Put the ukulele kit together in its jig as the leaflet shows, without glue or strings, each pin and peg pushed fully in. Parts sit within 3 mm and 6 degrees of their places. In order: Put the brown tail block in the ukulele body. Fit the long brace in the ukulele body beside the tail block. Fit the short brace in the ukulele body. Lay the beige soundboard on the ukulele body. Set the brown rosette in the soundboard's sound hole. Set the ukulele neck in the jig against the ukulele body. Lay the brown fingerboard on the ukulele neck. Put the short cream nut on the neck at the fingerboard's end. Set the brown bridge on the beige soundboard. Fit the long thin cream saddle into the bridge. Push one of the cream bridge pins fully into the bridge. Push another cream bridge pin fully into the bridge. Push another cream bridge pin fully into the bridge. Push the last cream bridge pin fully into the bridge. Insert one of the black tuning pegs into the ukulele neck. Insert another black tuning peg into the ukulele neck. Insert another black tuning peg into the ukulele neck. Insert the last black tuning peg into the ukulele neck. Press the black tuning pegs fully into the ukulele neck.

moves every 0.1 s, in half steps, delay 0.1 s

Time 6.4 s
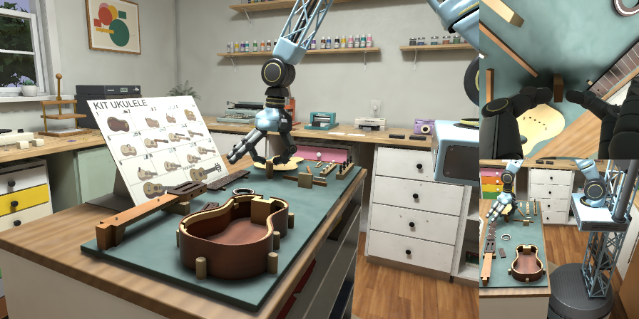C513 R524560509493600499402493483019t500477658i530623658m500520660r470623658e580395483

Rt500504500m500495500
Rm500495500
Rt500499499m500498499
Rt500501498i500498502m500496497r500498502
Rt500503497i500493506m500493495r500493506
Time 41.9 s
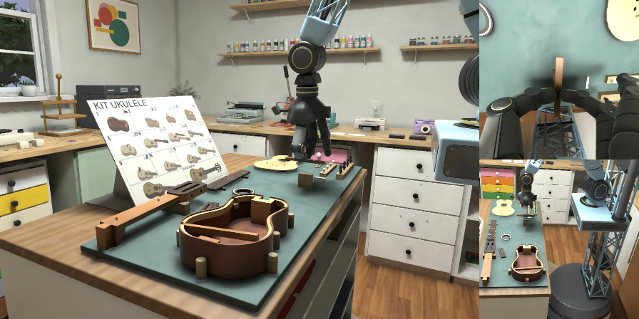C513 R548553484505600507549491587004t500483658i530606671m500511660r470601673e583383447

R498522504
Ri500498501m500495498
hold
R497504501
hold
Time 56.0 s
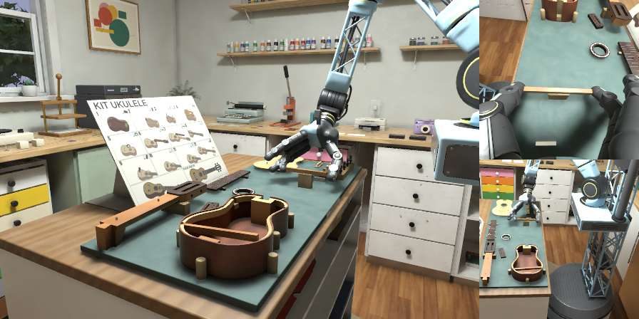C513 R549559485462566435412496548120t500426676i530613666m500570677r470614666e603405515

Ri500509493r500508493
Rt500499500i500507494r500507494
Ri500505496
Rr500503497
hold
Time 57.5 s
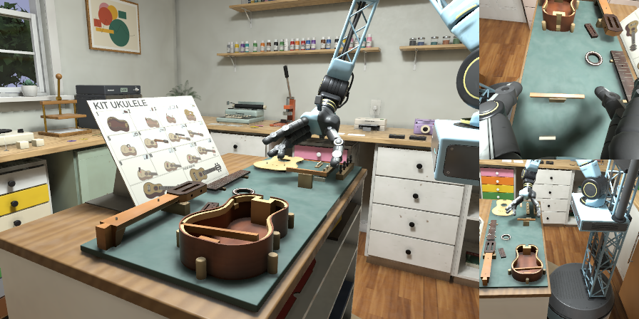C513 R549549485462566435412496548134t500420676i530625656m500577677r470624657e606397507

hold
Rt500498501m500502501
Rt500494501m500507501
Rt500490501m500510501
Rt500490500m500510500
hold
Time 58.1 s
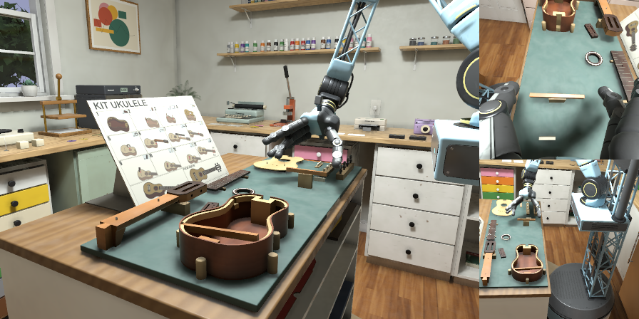C513 R549549485462566435412496548150t500412677i530625657m500586678r470624657e606398507

Rm500503500
hold
Rt500499500
R499502502503498499500t500501500m500498500
R500502500506488496500t500505500m500494500
R498500499512476495500t500509500m500491500
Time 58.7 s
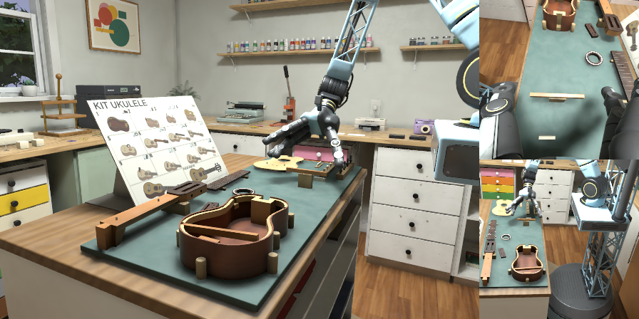C513 R549549485463567436412496547152t500408676i530625657m500589678r470624657e606397507

R497500496516470495500t500510500m500490500
R499500497517468493500t500510499m500490499
R502500496517468493500t500509499m500490499
R501502498518468496500t500507499m500490499
R501502498517468497500t500506500m500490500
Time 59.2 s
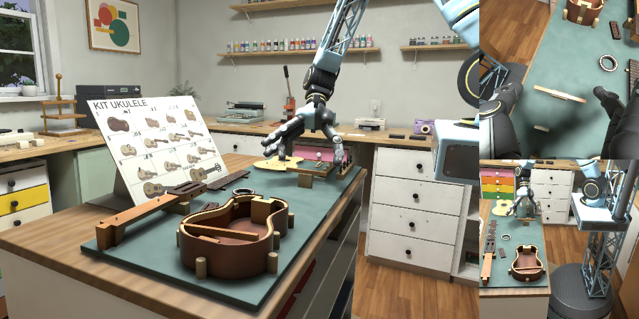C513 R550549484483577438402496522127t500423676i530625657m500573678r470624657e600394499

R501502498519468498500t500506500m500489500
R499502497519468498500t500507500m500488501
R500502496519468498500t500508499m500488500
R500500496518468500500t500508499m500488500
R500500496517468502500t500508500m500488500
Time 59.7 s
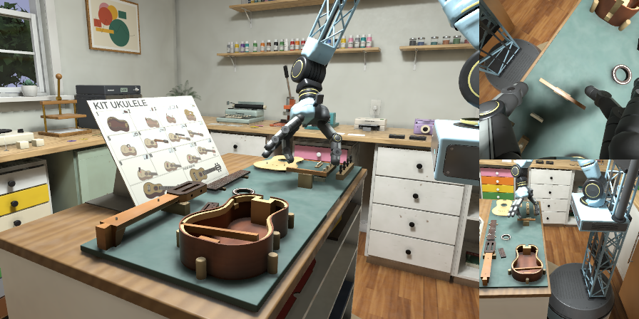C513 R551549483499586449400495493101t500432676i530625657m500557678r470624657e596391490

R503500495517468502500t500508500m500488500
R503502495518468505500t500509500m500488500
R503502495518468505500t500510500m500488500
R503502495517468506500t500510500m500488500
R502502496517468506500t500510500m500488500
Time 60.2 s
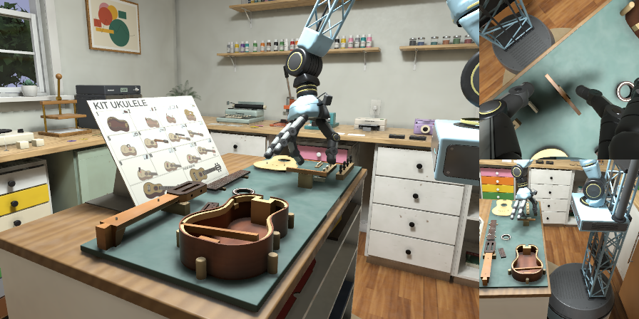C513 R553549482508593463407494464072t500443676i530625657m500539678r470624657e595387482

R504500497516468508500t500510500m500488500
R504502496516468508500t500511500m500488500
R503502495515468510500t500512500m500489500
R503504495512470511500t500512500m500495500
R503504495512470511500t500512500m500496500
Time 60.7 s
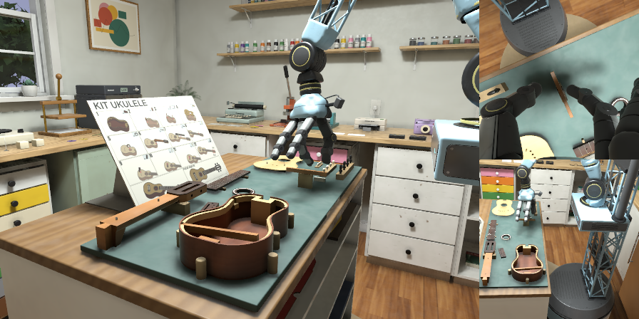C513 R554549481508597479422493438041t500458676i530625657m500522678r470624657e597384474

R504504496512468511500t500512500m500498500
R504504496513468513500t500512500
R505506498511468514500t500512500
R503508499511470514500t500500499i500498501m500498500r500499501
R496514503507474513500t500501500i500499500m500499500r500501500
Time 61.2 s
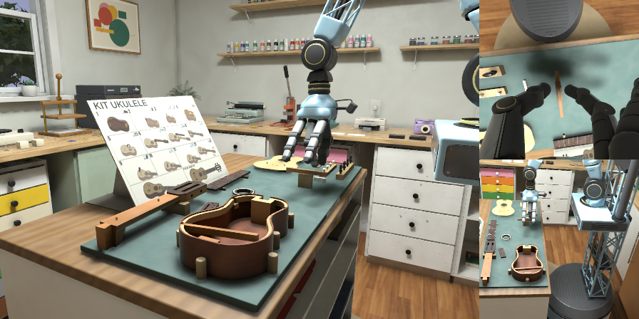C513 R556550480501600490443493418022t500474676i530625657m500520678r470624657e601380469

R491518504506480510500t500502500i500501500
R496520503t500501500i500501500m500499499r500500501
R506518496t500501500i500499501r500497502
R508512493500500500500t500502500i500500501m500501500r500499500
Rt500501500m500500501
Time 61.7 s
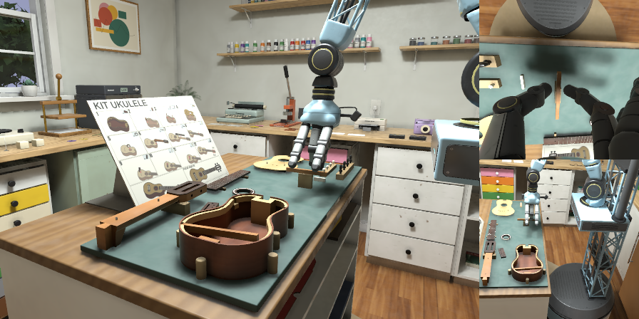C513 R556553480497600494453493412020t500475676i530624658m500518677r470622659e601381470

Ri500499501m500500501r500503497
Ri500498502m500499500r500503497
R497506501t500503500i500501499m500501500r500505495
R497520501r500505496
R496532503500498500500i500502498
R496526503
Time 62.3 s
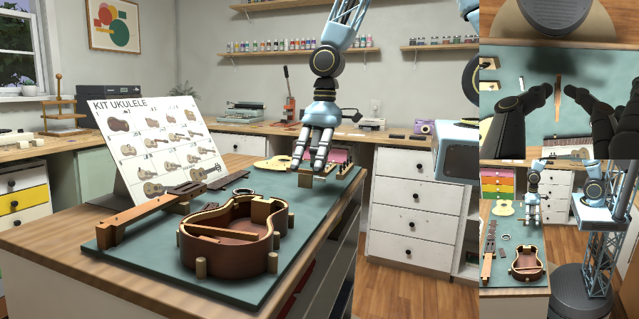C513 R556555480497600494453493412018t500477676i530624658m500519678r470619662e599382471

R497512501r500504496
hold
hold
Rt500501500m500498500
Rt500504500m500495500
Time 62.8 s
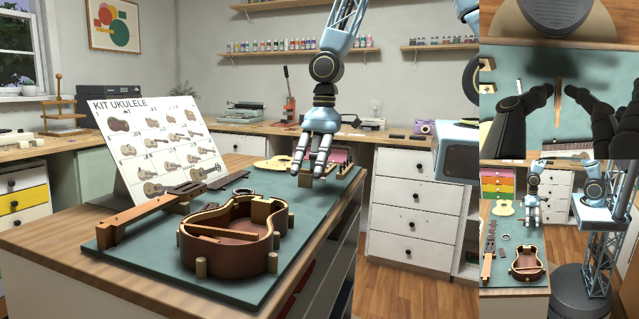C513 R556558480497600494454493411018t500478676i530625657m500519678r470621660e597383473

Rm500495500
Rt500504500m500495500
Rt500504500m500495500
Rt500504500m500495500
Rt500504500m500494500
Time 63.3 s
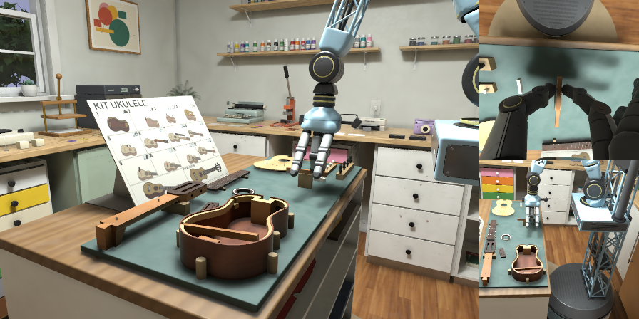C513 R556558480496600494454493411007t500483676i530625657m500514678r470621661e597383473

Rt500501500m500497499
Rt500503498i500497503m500493496r500502498
Rt500506497i500493506m500489494r500498502
R495500502500502500500t500507497i500493506m500488495r500494505
R485478499500510500500t500507497i500492506r500492506
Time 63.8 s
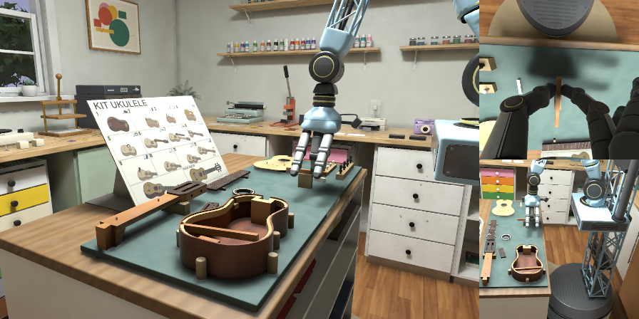C513 R556558480496600494454493411003t500484676i530622659m500511678r470619662e597383473

R473456495500520500500i500492506r500492506
R466460478500538500500i500492506r500494504
R463478463500554500500i500492505r500495504
R460490455498562499500i500492505r500495503
R465494453498560499500i500492505r500495503
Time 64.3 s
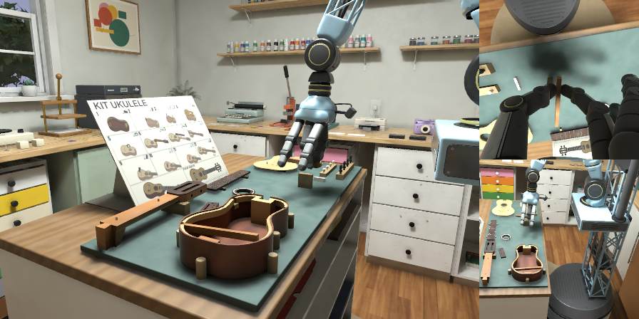C513 R550550476495600495433493426003t500484675i530611668m500511678r470610669e600380464

R471498456499558502500i500492505
R472500457499556502500i500492505r500496502
R472500459500556500500
R469500460500554500500r500496502
R466502460500554500500i500499500r500496502
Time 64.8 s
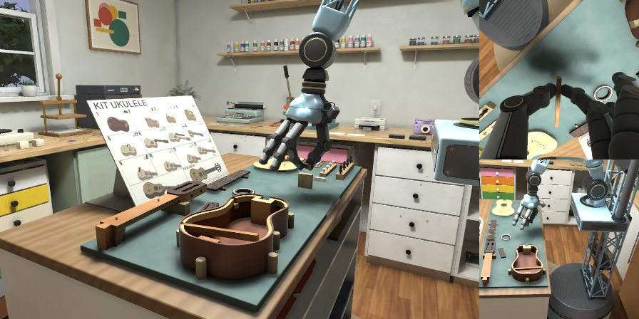C513 R543549464493600498405493470003t500484675i530599675m500511678r470603673e596379452

R468500461500554500500
R467500463500554500500
R465500462500554500500i500498501r500497501
R465502462500554500500
R464502460500556500500
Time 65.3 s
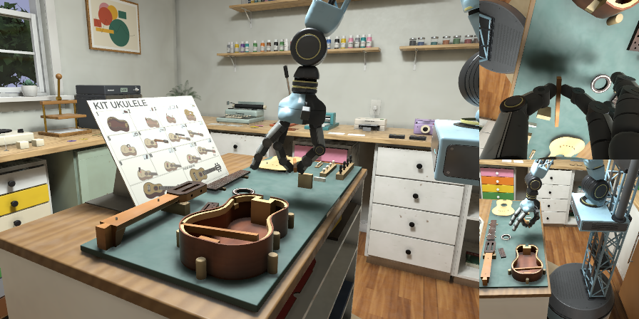C513 R535548454493600502402493518003t500484675i530598675m500511678r470599675e591380441

R463500459500558500500i500498500r500497501
R461500458500560500500
R459500457500564500500
R456500453500568500500e504504430
R454500450500572500500
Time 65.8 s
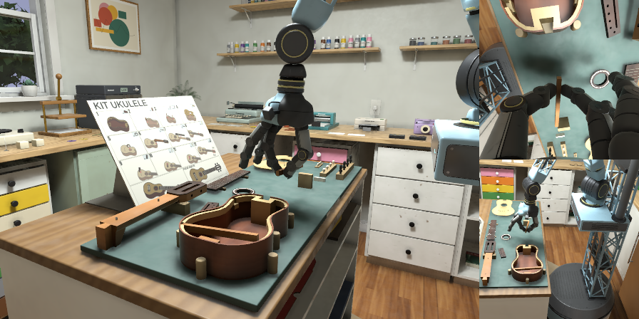C513 R526547443496600505425493566003t500484675i530594676m500511678r470595676e585382429

R452500444500578500500
R448500444500584500500
R447500442500586500500
R446502439500588500500
R444508438500588500500
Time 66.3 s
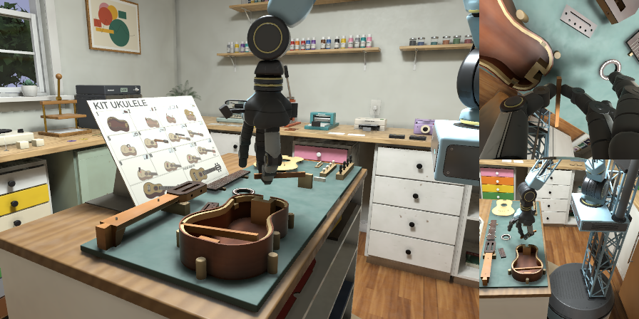C513 R514547429501600507486493599003t500484675i530595676m500511678r470595676e579388410

R447514442500584500500
R460528460500560500500
R479536480500532500500
R493528496
R497512501497502501500
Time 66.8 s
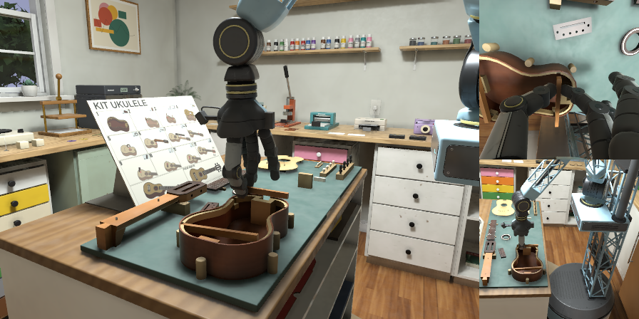C513 R504551416505600506544492589003t500484675i530595676m500511678r470595676e571397395

hold
hold
R497484480500500500500
R495466453
R493468416
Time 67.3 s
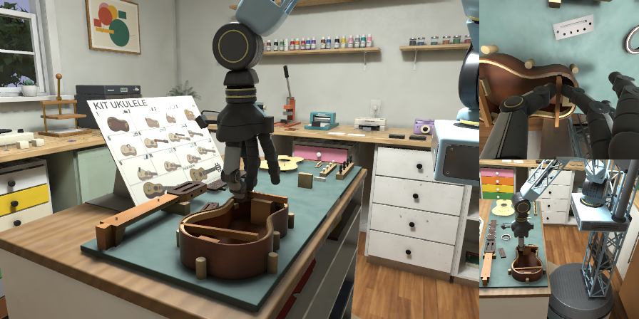C513 R504551415505600505545493589003t500484675i530595676m500511678r470595676e572397395

R493486389
R492500375
R493502373
R493502376
R492502375
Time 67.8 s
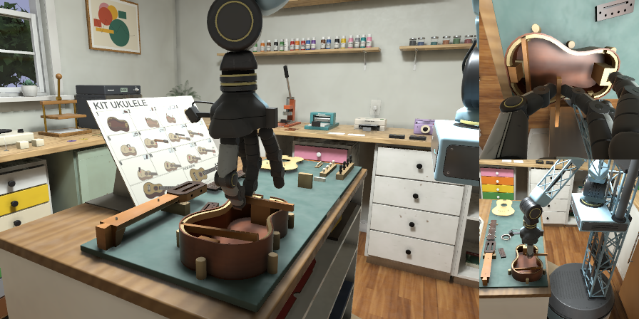C513 R503546388505600506546493589003t500484675i530595676m500511678r470595676e579398384

R494504374
R493506376e535516439
R494508387
R493514402
R494524436
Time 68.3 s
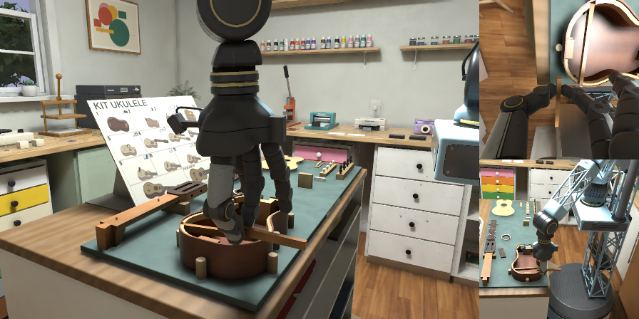C513 R502546356505600506546492589003t500484675i530595676m500511678r470595676e582405369

R496528464
R497522487
hold
hold
hold
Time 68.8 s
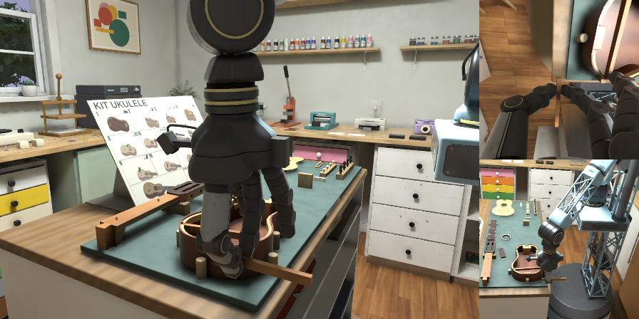C513 R502551346505600506545493589003t500484675i530595676m500511678r470595676e581409364

hold
R498508504
R498512504
R498514504
R497510501
